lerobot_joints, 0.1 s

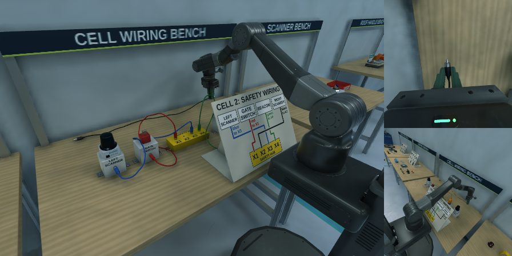R joints 1 72 40 -12 69 92, 775 -117 69, 0 -19 -98, -100 -2 1, 13. Torso joints 544. Base. Camera -136 704 553, 69 -51 -51, -59 -81 2
{"j1.pos": 0.9, "j2.pos": 71.7, "j3.pos": 39.7, "j4.pos": -11.6, "j5.pos": 68.9, "j6.pos": 92.2, "grip.pos": 12, "t1.pos": 543.9, "forward.pos": 0.0, "left.pos": 0.0, "turn_left.pos": 0.0}

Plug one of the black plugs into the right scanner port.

{"j1.pos": -0.3, "j2.pos": 62.5, "j3.pos": 53.9, "j4.pos": -9.7, "j5.pos": 65.0, "j6.pos": 92.3, "grip.pos": 0, "t1.pos": 543.8, "forward.pos": 0.0, "left.pos": 0.1, "turn_left.pos": 0.0}
